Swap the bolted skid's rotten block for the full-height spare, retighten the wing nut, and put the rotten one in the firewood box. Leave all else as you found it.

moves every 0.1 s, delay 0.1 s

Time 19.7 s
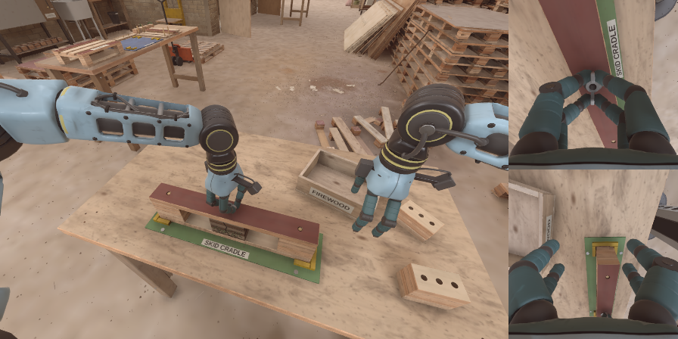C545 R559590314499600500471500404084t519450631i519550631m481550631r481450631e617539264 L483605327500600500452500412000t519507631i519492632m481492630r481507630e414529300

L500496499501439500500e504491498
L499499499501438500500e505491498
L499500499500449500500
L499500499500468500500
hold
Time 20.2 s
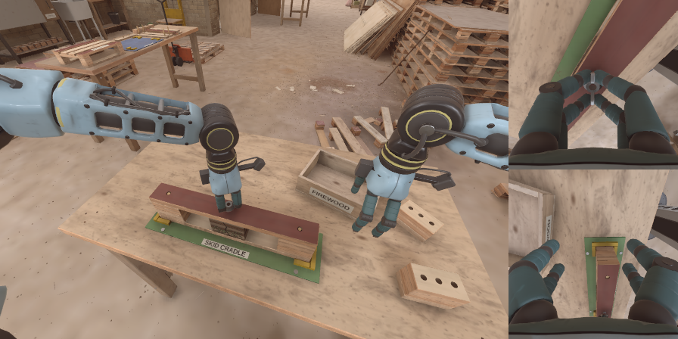C545 R559590314499600500471500404084t519450631i519550631m481550631r481450631e617540264 L483604327500600500535500406000t519507631i519492632m481492630r481507630e416525300

hold
hold
hold
L500490500
L499482503500502500500
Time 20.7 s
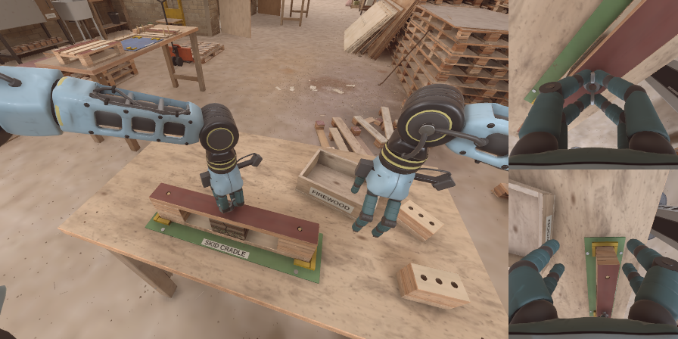C545 R559590314499600500471500404084t519450631i519550631m481550631r481450631e617540264 L483604327500600500547500412000t519507631i519492632m481492630r481507630e416524299

L498481515500509500500
L496486529500519500500
L494495547500530500500
L492502561500538500500e517518515
L491512569500543500500e523524518
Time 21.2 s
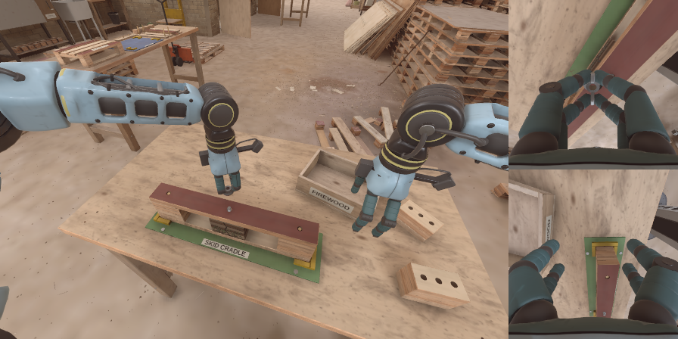C545 R559590314499600500471500404084t519450631i519550631m481550631r481450631e617540264 L482599336500600500530500405000t519507631i519492632m481492630r481507630e417526300

L491522569501543500500e528528519
L493539556501536500500
L495555540502527500500
L497565522502516500500
L497566510e514535509
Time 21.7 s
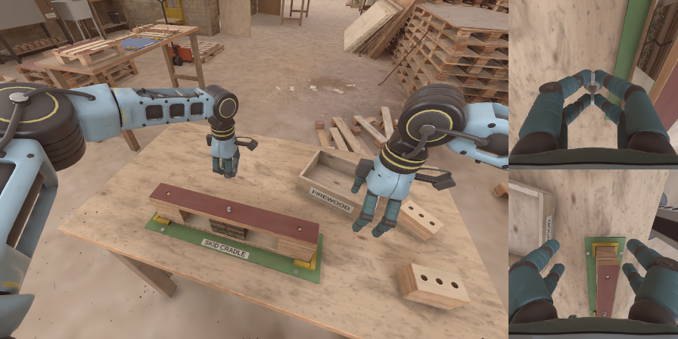C545 R559590314499600500471500404084t519450631i519550631m481550631r481450631e617539264 L479613362500600499475499403000t519507631i519492632m481492630r481507630e426538307

L498556502e511528506
L499543499e509521504
L500530498
L500521498
L500513498
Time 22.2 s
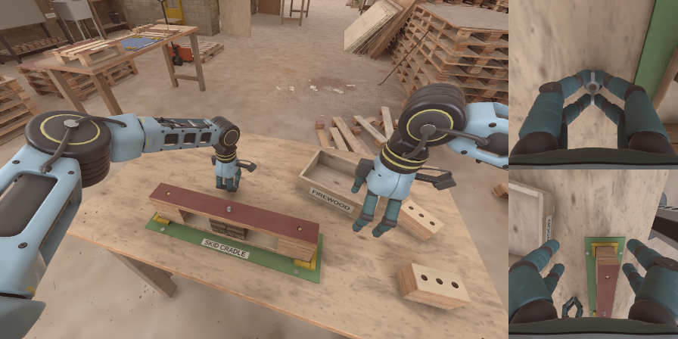C545 R559590314499600500471500404084t519450631i519550631m481550631r481450631e617539264 L479633363500600500471500404000t519507631i519492632m481492630r481507630e431549310

L499506499t500478486r500472481
hold
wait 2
L500498499t500483491i500526484m500525485r500478487
L500496499t500494497i500509496m500509496r500492496
L500489499t500501500i500499500m500499500r500501500
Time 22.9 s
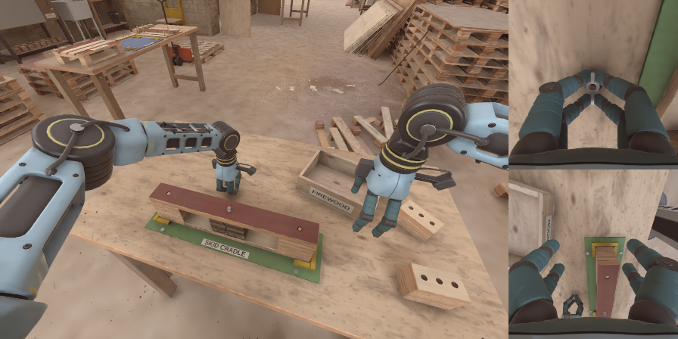C545 R559590314499600500471500404084t519450631i519550631m481550631r481450631e617539264 L479635363500600500471500404000t519507630i519492632m481492630r481507630e431550310

L499479499t500503500i500497500m500497500r500503500
L499464499t500505500i500496500m500495500r500504500
L500450498t500517500i500482499m500483500r500517500
L500441493t500528500i500473498m500473500r500528500e492471495
L501438485t500531501i500466499m500465500r500535500e489467492
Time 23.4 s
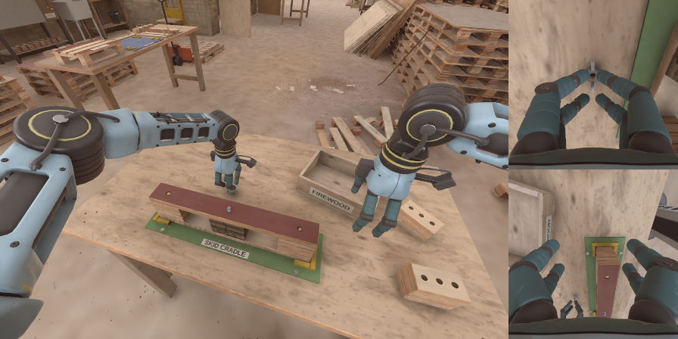C545 R559590314499600500471500404084t519450631i519550631m481550631r481450631e617539264 L479625363500600501471501404014t519515631i519485632m481485631r481514631e429546309

L503445471t500525500i500474499m500474500r500527500e484467489
L504455456499500500500e480470487
L505472443
L506485436
L506495436i500499500
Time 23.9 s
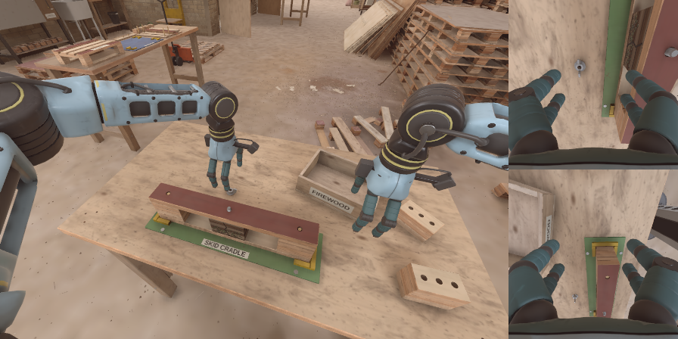C545 R559590314499600500471500404084t519450631i519550631m481550631r481450631e617539264 L480604351500600501471501404082t519549631i519451631m481451631r481548632e421532304

L506500441e485490490
L505502452e492492493
L503502464
L502502478
hold
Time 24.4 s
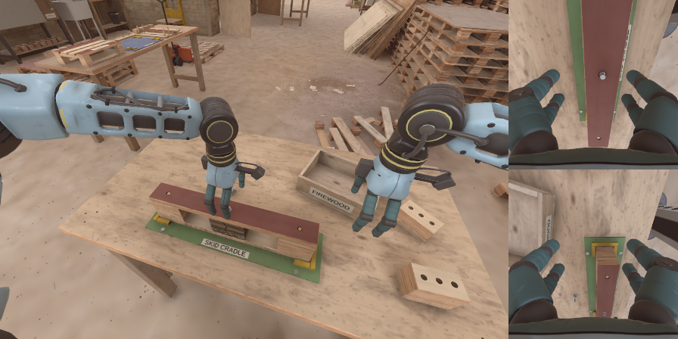C545 R559590314499600500471500404084t519450631i519550631m481550631r481450631e617539264 L483603329500600501471501404083t519550631i519450631m481450631r481549631e415528300

L500500496
hold
hold
L499507498t500495500i500505500m500504500r500496500
L499514498
L499521498t500495500m500504500
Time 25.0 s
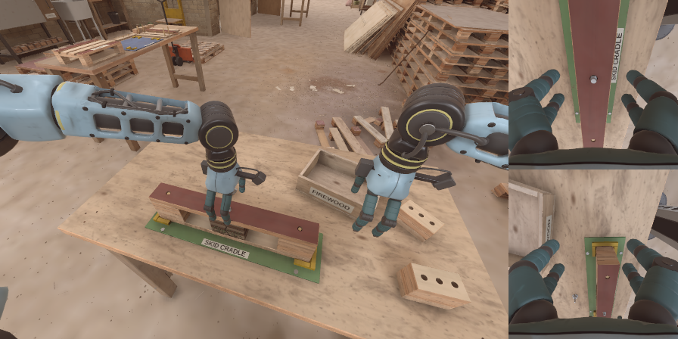C545 R559590314499600500471500404084t519450631i519550631m481550631r481450631e617539264 L483603327500600500471500404082t519549631i519451631m481451631r481549631e414528300

L499522499t500495500i500505500m500504500r500496500
L499519499t500495500i500505500m500504500r500496500
L499513499t500495500i500505500m500504500r500496500
L500507499t500495500i500505500m500504500r500496500
L500503499t500495500i500505500m500504500r500496500
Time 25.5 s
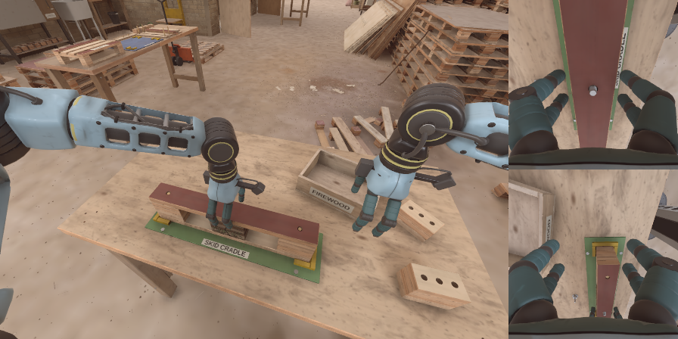C545 R559590314499600500471500404084t519450631i519550631m481550631r481450631e617539264 L483611327500600500471500404066t519540631i519458631m481457631r481543631e415531302

Lt500495500i500505500m500504500r500496500
Lt500495500i500505500m500505500r500496500
Lt500500499i500505500m500505500r500496500
Lt500501500i500501500m500505500r500495500
Lm500505500r500495500
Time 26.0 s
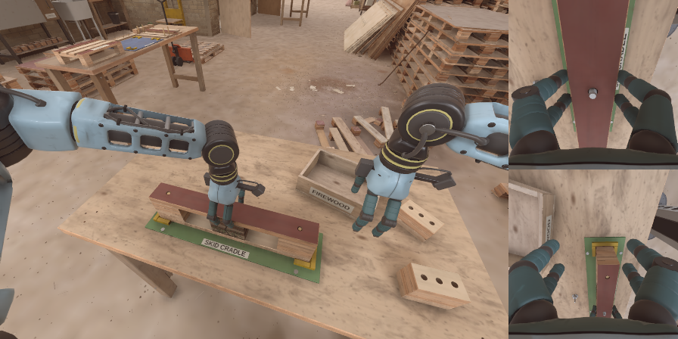C545 R559590314499600500471500404084t519450631i519550631m481550631r481450631e617539264 L483612327500600500471500404055t519535631i519463631m481463631r481538631e415532302

Lm500501500r500495500
Lt500491499i500513498m500513498r500487498
Lt500481496i500528493m500527493r500473493
L499496499t500475493i500538487m500538487r500463487
L499490499r500463487
L500482499
L500474498e499488495
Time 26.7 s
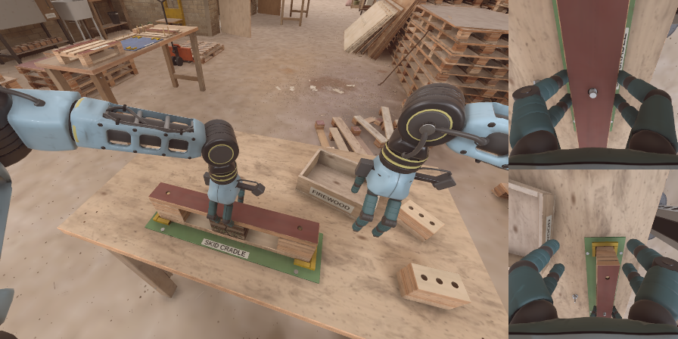C545 R559590314499600500471500404084t519450631i519550631m481550631r481450631e617539264 L483612327500600500471500404051t519533630i519466631m481466631r481533631e415531302

R494499499 L497469500
R484500501 L491468504
R468500503 L479473513
R453500506 L463483524
R440499508 L448492533
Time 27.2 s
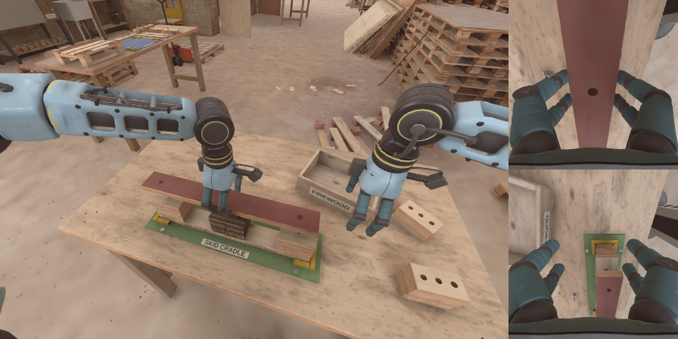C545 R554590315499600500471500404084t519450631i519550631m481550631r481450631e614539267 L480600328500600500470500404051t519533630i519466631m481466631r481533631e412527299

R432499509 L438498539e472510486
R428499509500499500500 L433499541e474510486
R428500508 L432499542e479510488
R428501508 L432499542e484511492
R428501508 L432499543e489511495
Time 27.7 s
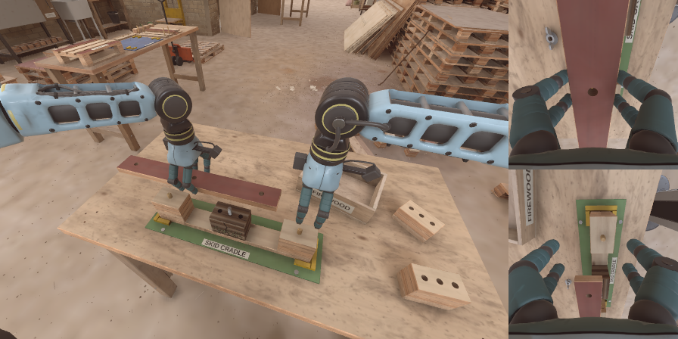C545 R528590318501600499471500404084t519450631i519550631m481550631r481450631e596535284 L457599344501600500471500404051t519533630i519466631m481466631r481533631e401532292

R429504510 L432499543e495510500
R430510511 L432499543e500510504
R434516512 L434498542e506508508
R441522512 L438498540
R453523510 L447498534
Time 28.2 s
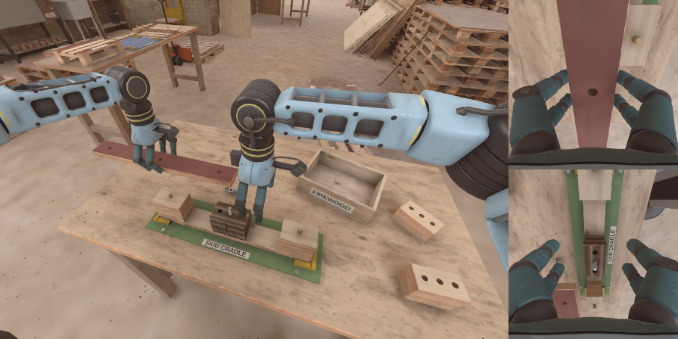C545 R499593323501600499471499404084t519450631i519550631m481550631r481450631e569536294 L429599362501600499471500404051t519533630i519466631m481466631r481533631e398536292

R466521508 L459498526
R479515505 L473497517
R490508502 L487497508
hold
R500500499
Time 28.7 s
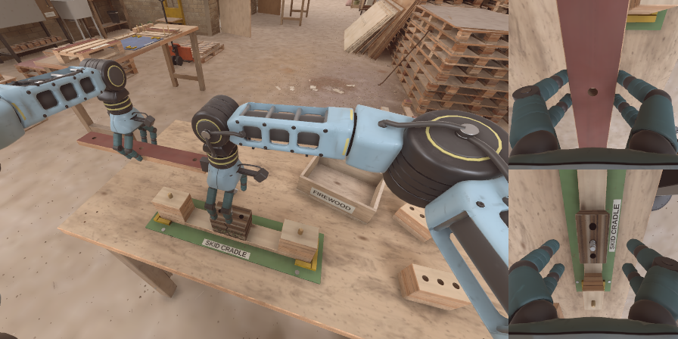C545 R484601326500600499472499404084t519450631i519550631m481550631r481450631e555540296 L412599372501600500471500404051t519533630i519466631m481466631r481533631e403539296

L501498499
hold
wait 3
R502499498
R503499498 L503497497
hold
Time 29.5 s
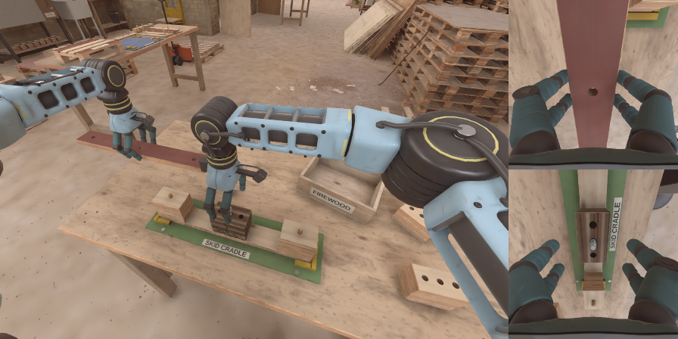C545 R484601326500600500472500404084t519450631i519550631m481550631r481450631e554541296 L412599373500600500471500404051t519533630i519466631m481466631r481533631e403539296

hold
hold
hold
R500512498t500504500i500495500m500495500r500505500
R500525499
R500538498t500504500i500495500m500495500r500505500
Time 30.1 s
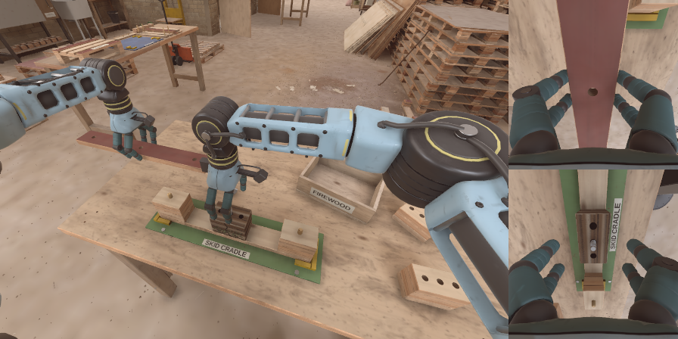C545 R484602326500600500472500404082t519451631i519549631m481549631r481451631e555541296 L412599373500600500471500404051t519533630i519466631m481466631r481533631e403539296

R501542499t500504500i500495500m500495500r500505500
R501538498t500504500i500495500m500495500r500505500
R501530498t500504500i500495500m500495500r500505500
R501518498t500504500i500495500m500495500r500505500 L501498498
Rt500504500i500495500m500495500r500505500
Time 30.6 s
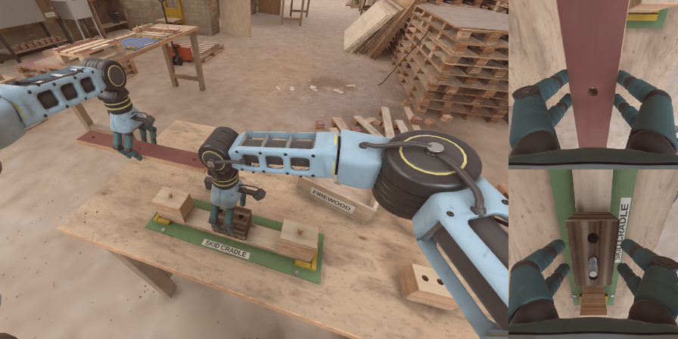C545 R484617326500600500472500404068t519457631i519542631m481542631r481458631e554548297 L412599373500600500471500404051t519533630i519466631m481466631r481533631e403539296

Rt500504500i500495500m500495500r500505500
Rt500504500i500495500m500495500r500505500
Rt500505500i500495500m500495500r500505500
Rt500505500i500495500m500495500r500500501
Rt500500499i500499500m500499500r500501500
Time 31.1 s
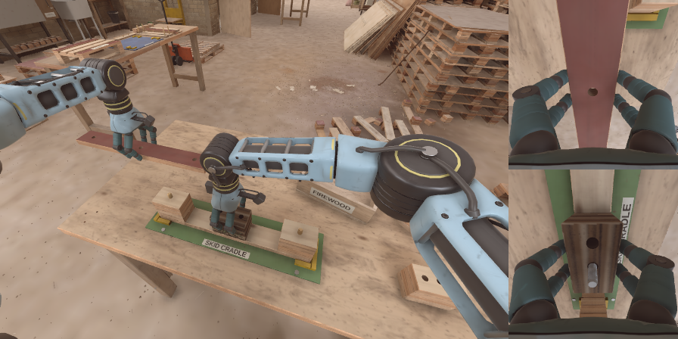C545 R484620326500600500472500404055t519464631i519535631m481535631r481463631e553549297 L412599373500600500471500404051t519533630i519466631m481466631r481533631e403539296

Rt500509499i500486498m500486498r500515498
Rt500518496i500472493m500472493r500530492
Rt500525493i500463487m500463487r500539487
hold
Rt500523494i500463487m500463487r500537487
R501492499
R501480499
R501465499
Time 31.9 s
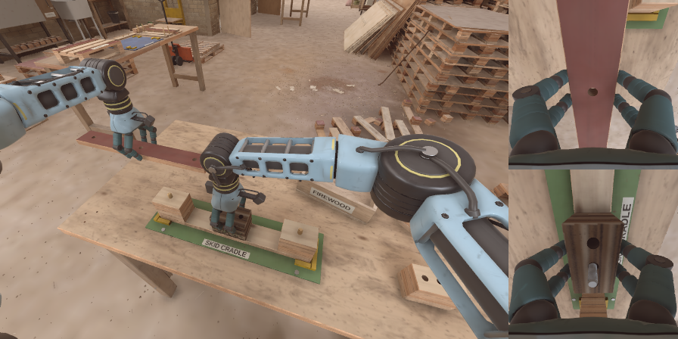C545 R484619326500600500472500404051t519466630i519534631m481534631r481466631e554549297 L412599373500600500471500404051t519533630i519466631m481466631r481533631e403539296

R501451498
R501441498
R501437498
R508441500500501500500
R520450504500502500500
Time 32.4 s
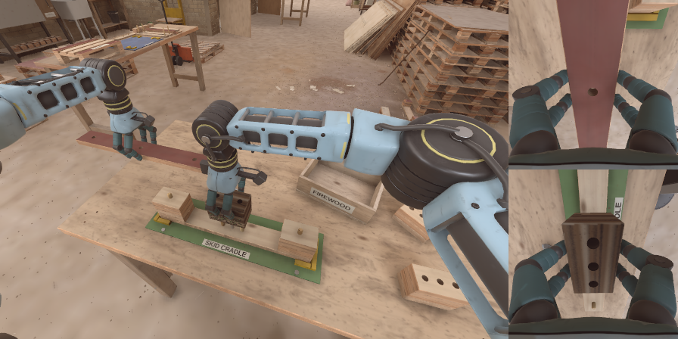C545 R484603326500600500471500404051t519466630i519534631m481534631r481466631e555540296 L412599373500600500471500404051t519533630i519466631m481466631r481533631e403539296

R538466510500503500500
R556485516500505500500
R569499520500506500500
R575507522500506500500
R576510522500506500500
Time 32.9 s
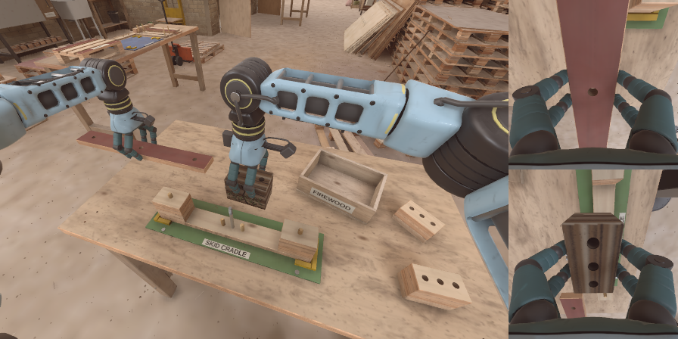C545 R500588332499600500466500406051t519466630i519534631m481534631r481466631e568535294 L412599373500600500471500404051t519533630i519466631m481466631r481533631e403539296

R576511522500507499500e545507489
R576511522500507499500e541506487
R577512523500507499500e537507486
R577511523500507499500e533509486
R578511523500507500500e529510487
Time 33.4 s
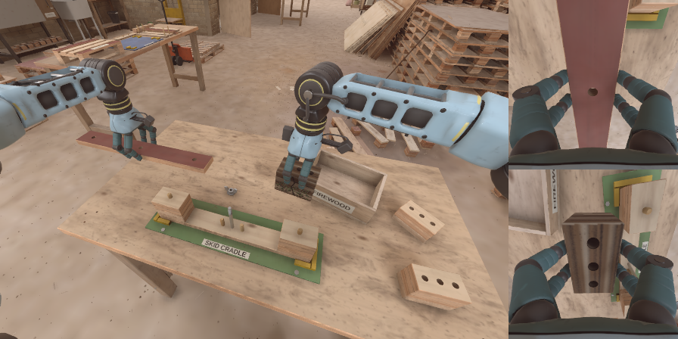C545 R531592342499600500458500409051t519466630i519534631m481534631r481466631e588538289 L412599373500600500471500404051t519533630i519466631m481466631r481533631e403539296

R577511523500507500500e524510488
R577511523500507499500
R575511522500506499500
R572510521500506499500
R563509518501505499500
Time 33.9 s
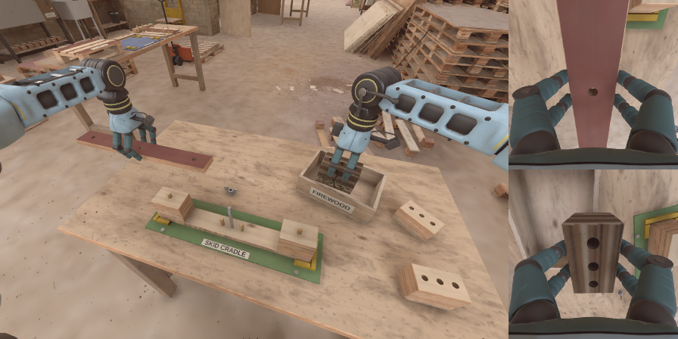C545 R562597353499600499449499414051t519466630i519534631m481534631r481466631e598542284 L412599373500600500471500404051t519533630i519466631m481466631r481533631e402539296

R549506513501504499500
R532504508501503499500
R517501504
hold
hold
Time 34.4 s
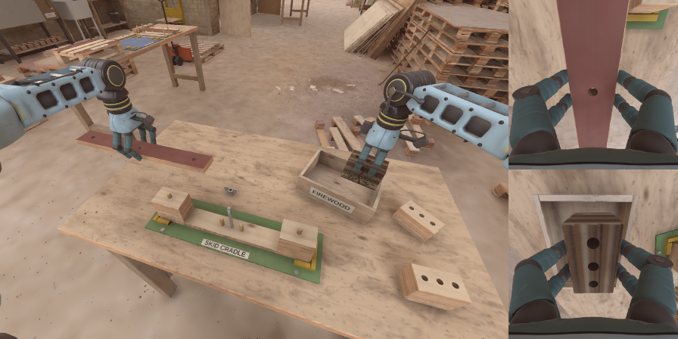C545 R581600359500600500444499417051t519466630i519534631m481534631r481466631e599544284 L412599373500600500471500404051t519533630i519466631m481466631r481533631e402539296

hold
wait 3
R499499498
hold
R499499498
hold
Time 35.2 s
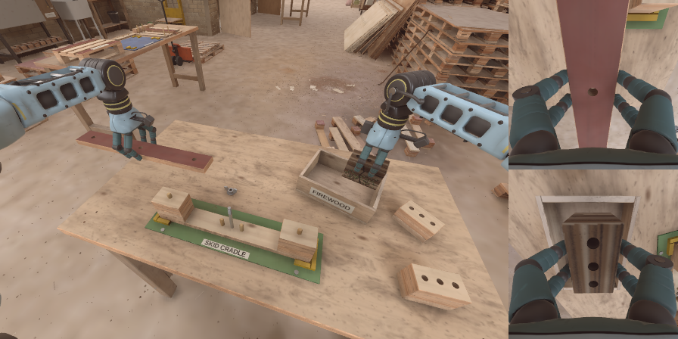C545 R581600359500600500444500417051t519466630i519534631m481534631r481466631e599544284 L412599373500600500471500404051t519533630i519466631m481466631r481533631e402539296

hold
hold
R500510498
R500523498
R501537498
R501545498
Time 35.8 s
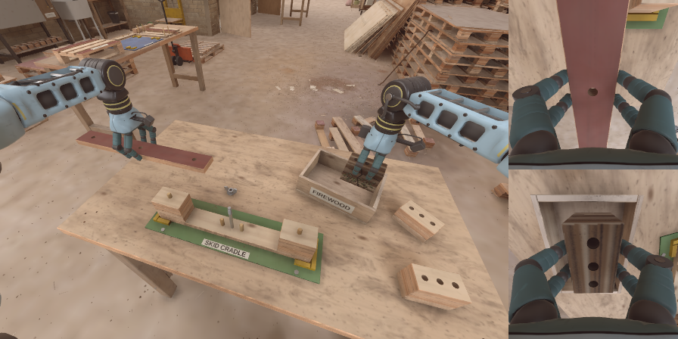C545 R581605359500600500444500417051t519466630i519534631m481534631r481466631e599546284 L412599373500600500471500404051t519533630i519466631m481466631r481533631e402539296

R501543498
R501536498
R500526498
R500519497t500522495i500463486m500463486
R500511497 Lt500478495i500537487m500537487
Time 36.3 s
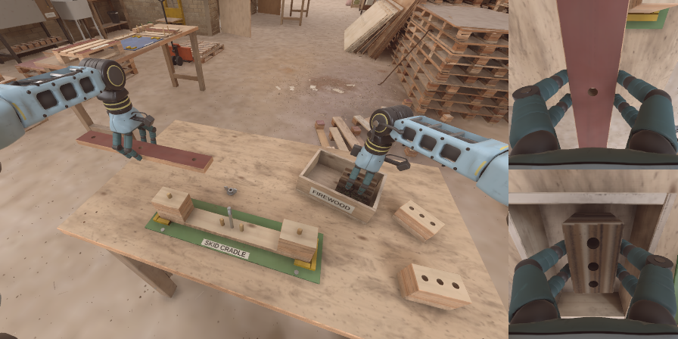C545 R581621359500600500444500417051t519466630i519534631m481534631r481466631e599553285 L412599373500600500471500404051t519533630i519466631m481466631r481533631e402539296

hold
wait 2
Rt500511499i500480496m500480496r500519496
R500497499t500501500i500501500m500501500r500501500
R500488498t500498500i500502500m500502500r500498500
R500476498t500496500i500504500m500504500r500496500
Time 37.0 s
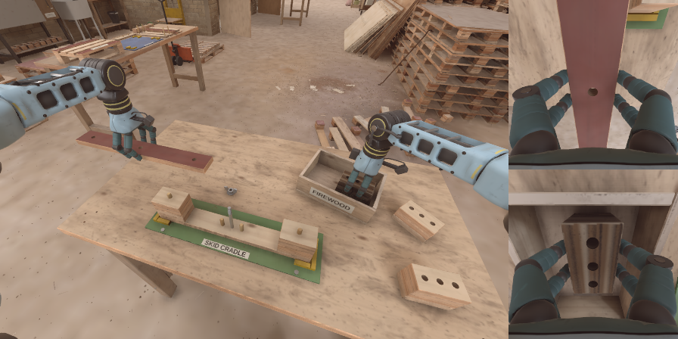C545 R581623359500600500444500417053t519465631i519534631m481534631r481465631e599554285 L412599373500600500471500404051t519533630i519466631m481466631r481533631e402539296

R502460495t500490500i500509500m500509500r500490500
R504451488500498500500t500485500i500515500m500517500r500485500
R509458470500496500500t500489500i500512500m500512500r500489500e525478477
R515472451500493500500t500495500i500507500
R520487436499491501500i500502500m500501500
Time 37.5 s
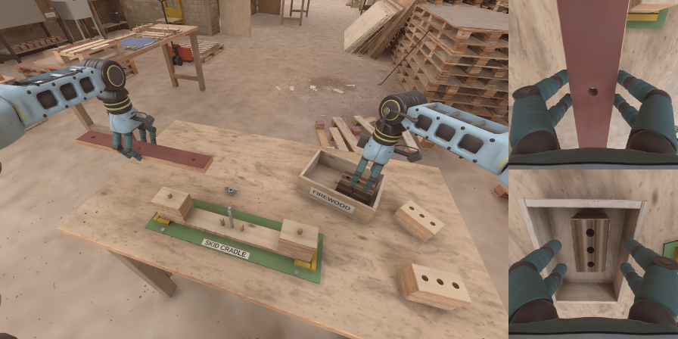C545 R582609356500600501446501416081t519451631i519548631m481549631r481452631e603547281 L412599373500600500471500404051t519533630i519466631m481466631r481533631e402539296

R522497429499490501500
R523501427499490501500
R522502427499490500500
R522502427499490500500
R521503427499490500500
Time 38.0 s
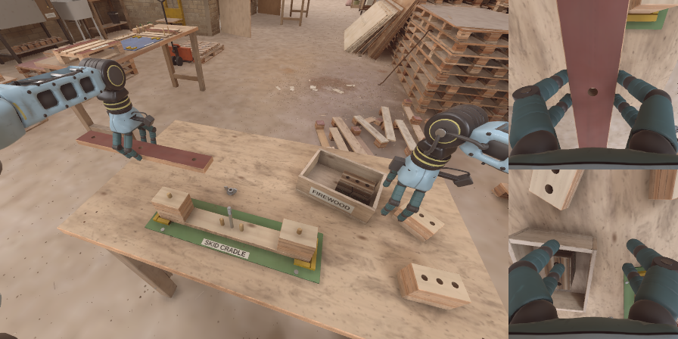C545 R591606329500600501457501410084t519450631i519550631m481550631r481450631e621547258 L411599373500600500471500404051t519533630i519466631m481466631r481533631e402539296

R521503426498490500500
R521503427498490500500
R521505431498491500500
R519507438499492500500
R513512454499494501500
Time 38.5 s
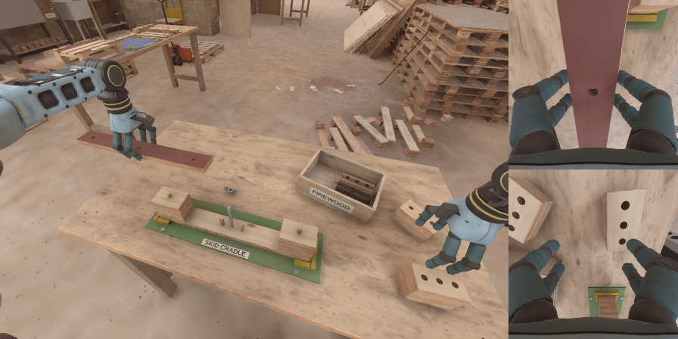C545 R600607300500600501471501404084t519450631i519550631m481550631r481450631e628553228 L412599373500600500471500404051t519533630i519466631m481466631r481533631e402539297

R508515470499496500500
R504513485
R502507493499499500500
hold
hold
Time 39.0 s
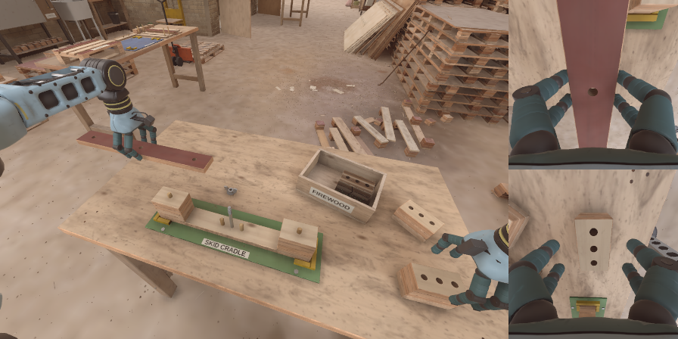C545 R604612288500600500476500403084t519450631i519550631m481550631r481450631e627556214 L412599373500600500471500404051t519533630i519466631m481466631r481533631e403539297

R500500498
hold
R498505500t500506500i500496500m500496500r500505500
R495513501
R494523500t500505500i500496500m500496500r500505500
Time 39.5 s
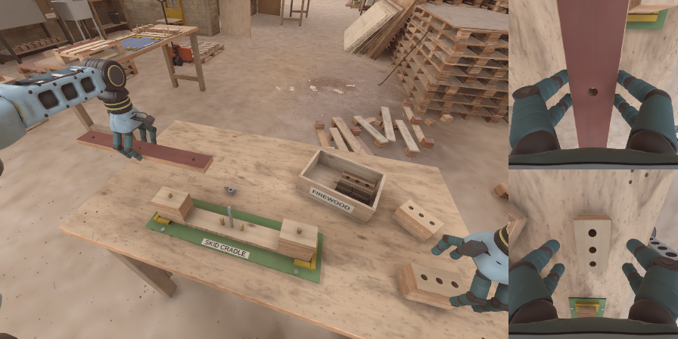C545 R604612288500600500476500403082t519451631i519549631m481549631r481451631e627556214 L412599373500600500471500404051t519533630i519466631m481466631r481533631e402539297

R495529500t500505500i500496500m500496500r500505500
R497530499t500505500i500496500m500496500r500505500
R499525499t500505500i500496500m500496500r500505500
R500517498t500505500i500495500m500496500r500505500
R500509498t500505500i500495500m500495500r500505500
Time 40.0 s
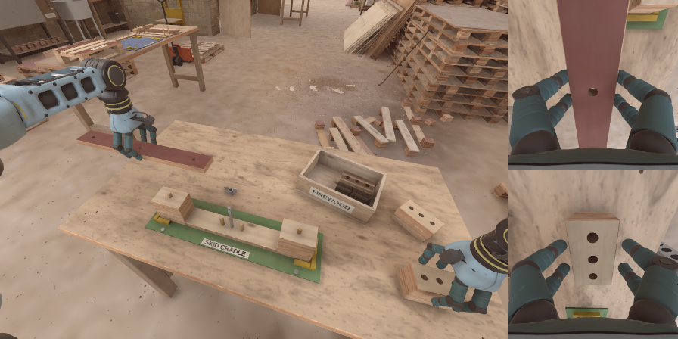C545 R602623288500600500476500403067t519460631i519543631m481543631r481458631e627556216 L412599373500600500471500404051t519533630i519466631m481466631r481533631e402539297

Rt500505500i500495500r500505500
Rt500501500i500495500m500495500r500505500
Rt500499500i500495500m500495500r500505500
Ri500495500m500495500r500505500
Ri500500499m500495500r500499500
